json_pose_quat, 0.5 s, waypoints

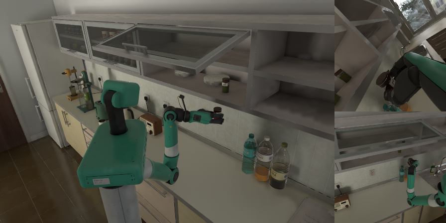R 399 -463 551, 56 -78 -29, -81 -59 1, 31, tips 21 30 153, 30 81 154, 6 81 154. Camera -739 -195 1163, 90 1 -45, -3 -100 -7
{"arm": {"position": [0.399, -0.463, 0.551], "rotation": [0.274, 0.716, -0.363, 0.529], "gripper": 0.031, "thumb": [0.021, 0.030, 0.153], "index": [0.030, 0.081, 0.154], "middle": [0.006, 0.081, 0.154]}}

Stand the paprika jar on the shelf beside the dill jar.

{"arm": {"position": [0.401, -0.462, 0.687], "rotation": [0.270, 0.716, -0.361, 0.532], "gripper": 0.016, "thumb": [0.024, 0.055, 0.146], "index": [0.029, 0.064, 0.149], "middle": [0.006, 0.073, 0.151]}}
